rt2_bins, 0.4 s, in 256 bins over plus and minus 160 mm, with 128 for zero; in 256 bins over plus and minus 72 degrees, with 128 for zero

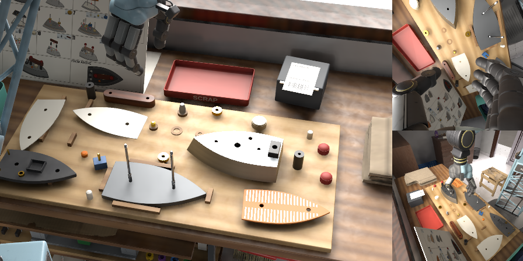R 675 -282 272, 0 0 -100, -70 71 0, 74, tips 0 -49 176, 30 47 178, 0 47 178, -30 47 178. Base. Camera -401 -324 1088, 71 -5 -71, -8 -100 -2

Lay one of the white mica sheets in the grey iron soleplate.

0 149 173 133 128 128 154 131 128 128 128 128 128 128 128 128 128 128 128 128 128 128 128
